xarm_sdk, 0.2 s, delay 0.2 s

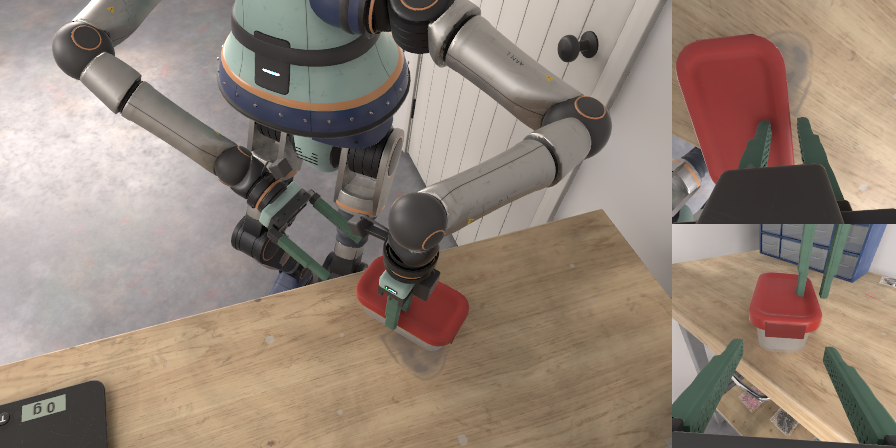R 349 247 64, 13 94 -32, 99 -14 0, 80. L 408 378 76, 0 -1 -100, 99 -12 0, 26. Camera 791 478 807, -53 -28 -80, -47 88 0
right.set_servo_cartesian([349.0, 247.1, 64.0, 179.5, -71.4, 82.3])
right.set_gripper_position(850)
left.set_servo_cartesian([407.8, 377.9, 75.9, -179.8, 0.6, 83.4])
left.set_gripper_position(272)

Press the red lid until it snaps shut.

right.set_servo_cartesian([349.0, 247.2, 64.0, 179.5, -71.4, 82.4])
left.set_servo_cartesian([408.0, 377.7, 74.9, -179.5, 0.2, 83.4])
left.set_gripper_position(0)
